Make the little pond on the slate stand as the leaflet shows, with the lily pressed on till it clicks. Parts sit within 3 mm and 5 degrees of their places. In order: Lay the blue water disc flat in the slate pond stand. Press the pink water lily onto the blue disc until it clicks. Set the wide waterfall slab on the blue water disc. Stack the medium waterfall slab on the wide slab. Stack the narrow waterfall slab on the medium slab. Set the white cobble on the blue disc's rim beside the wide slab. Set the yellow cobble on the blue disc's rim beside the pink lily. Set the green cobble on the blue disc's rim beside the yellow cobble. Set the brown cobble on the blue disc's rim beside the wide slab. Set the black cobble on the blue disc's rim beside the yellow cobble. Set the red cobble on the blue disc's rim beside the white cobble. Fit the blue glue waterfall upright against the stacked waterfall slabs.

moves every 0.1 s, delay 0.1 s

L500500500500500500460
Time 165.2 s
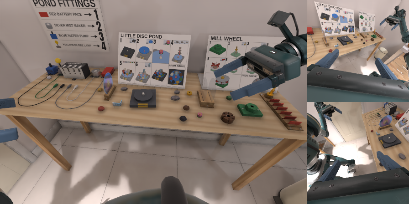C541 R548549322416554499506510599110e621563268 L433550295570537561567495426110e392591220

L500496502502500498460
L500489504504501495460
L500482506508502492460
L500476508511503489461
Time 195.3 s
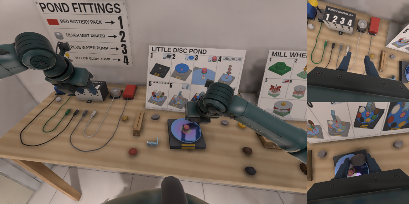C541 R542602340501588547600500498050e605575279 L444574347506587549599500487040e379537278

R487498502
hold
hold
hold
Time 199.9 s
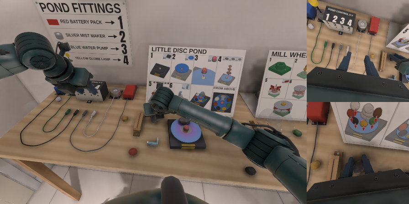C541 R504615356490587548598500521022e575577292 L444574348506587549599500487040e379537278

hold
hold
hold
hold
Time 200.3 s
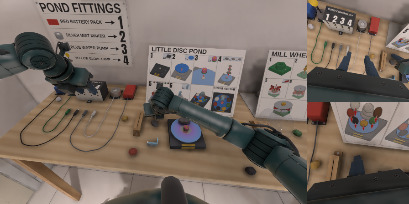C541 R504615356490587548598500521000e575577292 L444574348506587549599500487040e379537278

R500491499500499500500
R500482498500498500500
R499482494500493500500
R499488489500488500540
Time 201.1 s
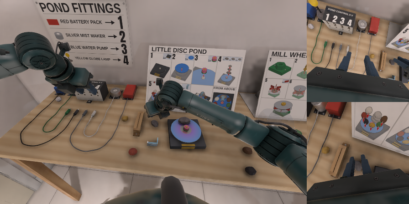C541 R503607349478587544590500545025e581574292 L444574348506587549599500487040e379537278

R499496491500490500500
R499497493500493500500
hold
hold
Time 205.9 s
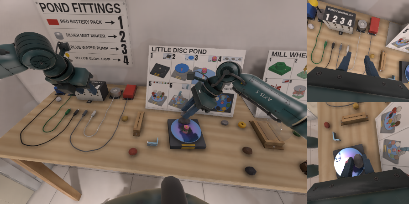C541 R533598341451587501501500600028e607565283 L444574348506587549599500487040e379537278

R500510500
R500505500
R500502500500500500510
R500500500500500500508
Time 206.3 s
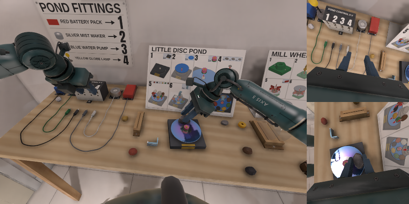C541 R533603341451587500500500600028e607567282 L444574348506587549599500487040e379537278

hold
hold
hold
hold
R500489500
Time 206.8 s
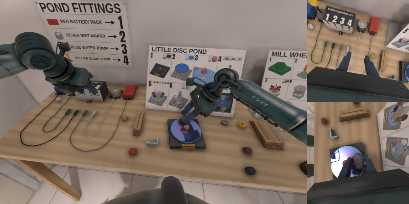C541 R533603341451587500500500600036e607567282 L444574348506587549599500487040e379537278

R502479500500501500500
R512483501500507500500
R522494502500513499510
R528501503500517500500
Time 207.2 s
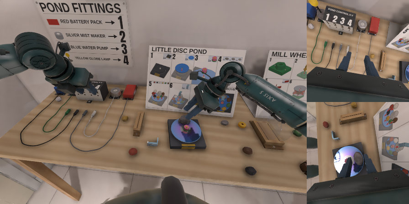C541 R537597341451587504507500600038e609565281 L444574348506587549599500487040e379537278

R529505503500518500500
R530507503500518500500
R530506504500518500500
R530506504500518500500
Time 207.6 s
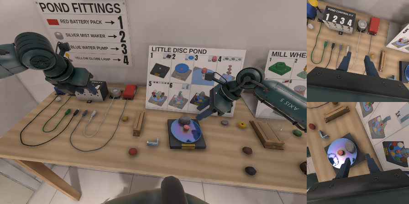C541 R550599342454587517534500594046e617565273 L444574348506587549599500487040e379537278

R530506503500518500500
R531506503499518500500
R531506503499518500500
R530506503500518500500
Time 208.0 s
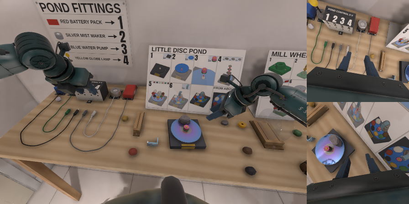C541 R563601344460587528559501581046e623564265 L444574348506587549599500487040e379537278

R530506503500518499500
R530506502500518499500
R528505502500516500500
R523504502500513500500
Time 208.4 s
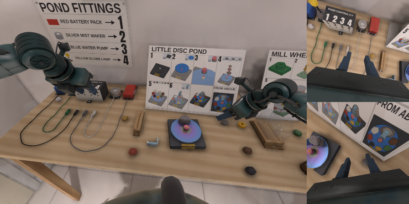C541 R577604345470588538578500562046e627563258 L444574347506587549599500487040e379537278

R515503501500509500500
R508501501500505500500
hold
hold
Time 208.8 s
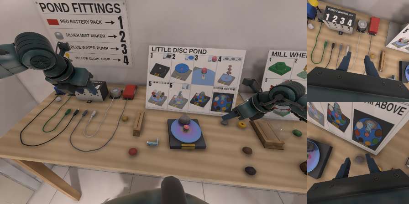C541 R582605345474588541585500552046e629562255 L444574348506587549599500487040e379537278

hold
hold
R500502500500503500500
R500504501500508500500
R500506502500512500500
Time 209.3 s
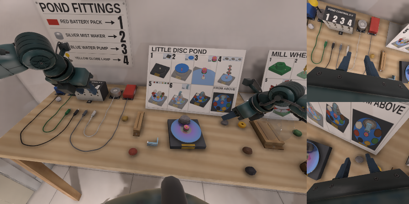C541 R582606346476588542587500549046e629562255 L444574348506587549599500487040e379537278

R500506502500514500500
R500506502500514500500
R501507501500514500500
R501509501500512500500
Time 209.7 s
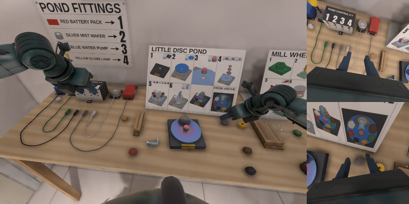C541 R582608346485588546595500531046e628564255 L444574348506587549599500487040e379537278

R500511501500509500500
R500514501500505500500
R500516500500502500500
R500510500
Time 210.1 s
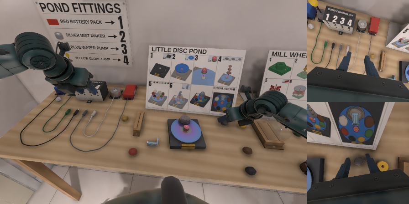C541 R582614347490588547598500519046e627566256 L444574347506587549599500487040e379537278

R500503500
hold
R501500500500500500460
R500500500500500500460
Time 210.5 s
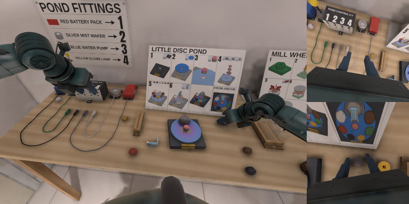C541 R582615347490588547598500519046e626567256 L444574348506587549599500487040e379537278

R500500500500500500460
hold
hold
hold
R499488500
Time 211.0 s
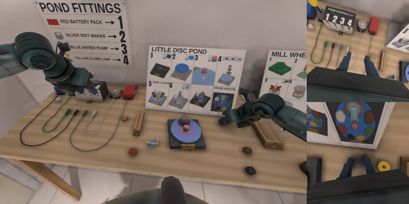C541 R582615347490588547598500519032e626567256 L444574348506587549599500487040e379537278

R496476500500501500500
R482472498500503500500
R466474497500504500500
R455480497500505500500
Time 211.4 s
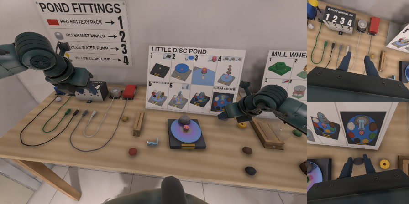C541 R577606346492588548599500516032e626566258 L444574348506587549599500487040e379537278

R451485496500506500500
R449488495500507500500
R449488495500507500500
R450488496499506500500
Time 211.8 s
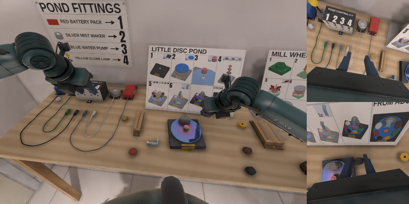C541 R555599344497587548600500507032e617569270 L444574347506587549599500487040e379537278

R454489496499506500500
R464492497500505500500
R474494498
R487496499500501501500
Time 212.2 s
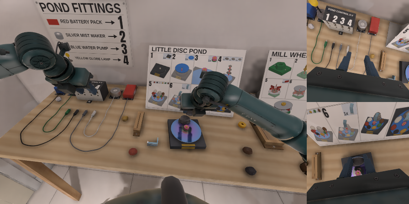C541 R538595343501588548600500499032e603570283 L444574347506587549599500487040e379537278

R496499499
hold
hold
hold
R499507500500499500500
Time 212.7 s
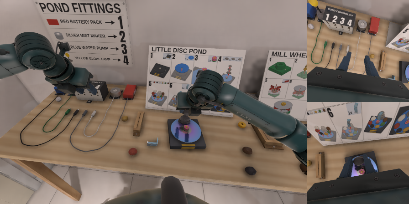C541 R536594343500588548600500498032e600570285 L444574348506587549599500487040e379537278

R498514500
R499515500500499500500
R500511500
R500506500
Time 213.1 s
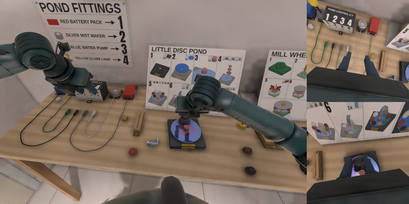C541 R535599343500588548600500500032e600572284 L444574347506587549599500487040e379537278

R500502500500500499510
R500500500500500499508
R500500500500500500500
hold
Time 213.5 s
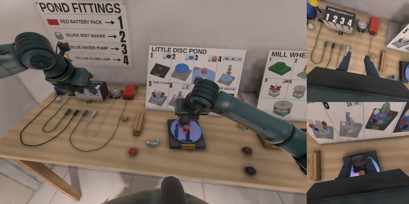C541 R535600343500588548600500500040e600573284 L444574348506587549599500487040e379537278

hold
hold
R500488500
R500474500
R501460500
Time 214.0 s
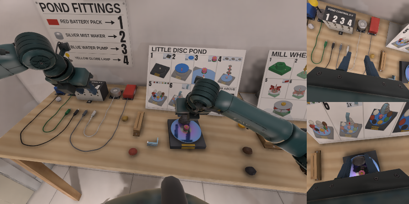C541 R535598343500588548600500500040e600572284 L444574347506587549599500487040e379537278

R506455499500500500505e504472510
R524464497e519475497
R542481495e533487481
R552493495500499500500
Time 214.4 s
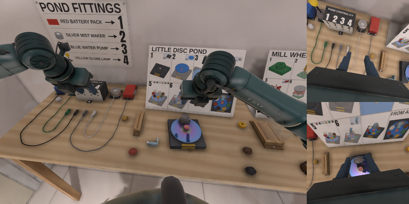C541 R540581342500588548600500500045e604562286 L444574348506587549599500487040e379537278

R554498495
R554500494
R554500494
R555500494
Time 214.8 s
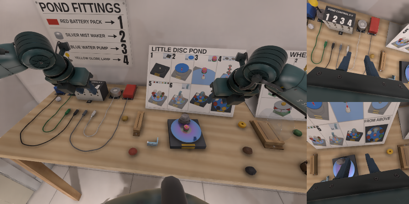C541 R563579340500588548600500501045e620560272 L444574348506587549599500487040e379537278

R555500494500499500500
R554500494
R555500494
R555500494500500499500
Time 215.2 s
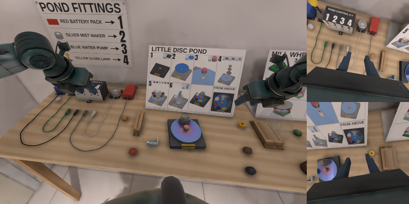C541 R587579337499588548600501502045e631556254 L444574348506587549599500487040e379537278

R555499494
R555499494
R555500494500499500500
R554500495
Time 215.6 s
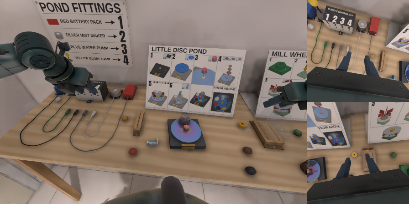C541 R611579334499588548600500502045e636550239 L444574348506587549599500487040e379537278

R554500494
R555500494
R553502494
R548510495
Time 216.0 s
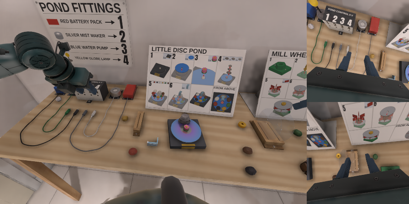C541 R635579332498588548600501503045e637546231 L444574348506587549599500487040e379537278

R541519496
R525524497500500499500
R510523499
R502514500
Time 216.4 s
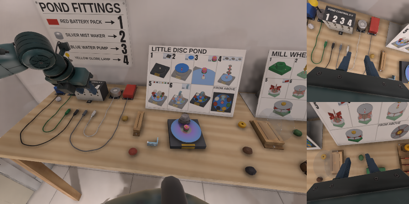C541 R652586330498588548600501503045e637546230 L444574347506587549599500487040e379537278

R500504500
hold
hold
L500499501
L497497507502499500500
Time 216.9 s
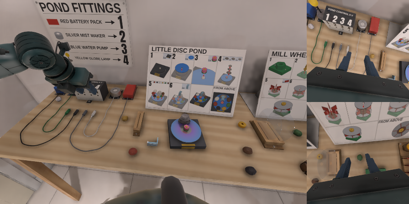C541 R653590330499588548600500503045e637546229 L444574348506587549599500487040e379537278

L493493518504497500500
L487489530506495500500e503506507
L481486539508493499500e505511510
Re500497500 L473484546509491499500e506513510
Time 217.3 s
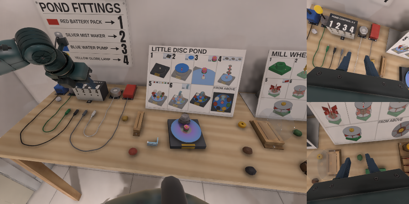C541 R653590330499587548600500503045e637546229 L441571355504584554600500492040e380538280

L464484549510489500500e508515511
L454489549510486500500e508519510
L445496546508484500500e509522510
L438504538505483500500e509523508
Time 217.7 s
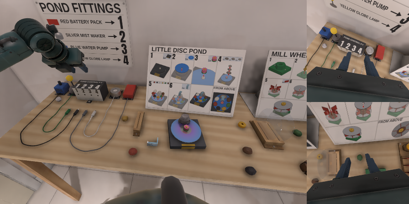C541 R653590330499588548600500503045e637546229 L426565376495576565600499508040e383545284

L433515529503482500500e508524505
L432524519500482500500e507523502
L435531509498483500500e507523501
L442535500497485500500e506523499
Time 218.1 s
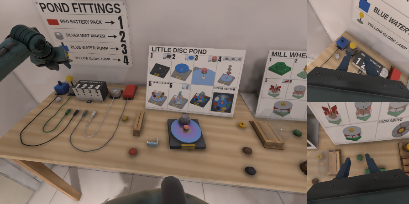C541 R653590330499587548600500503045e637546229 L398570390479574564594497534040e387555287

L452534494496488501500e505520498
L465527493496491501500e503512498
L478518494497494500500e502507499
L491508497499497500500
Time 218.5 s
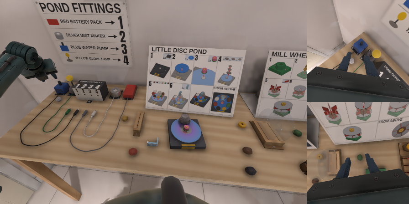C541 R653590330499588548600500503045e637546229 L377584389468577555586499551040e389563287

hold
hold
hold
L500509500
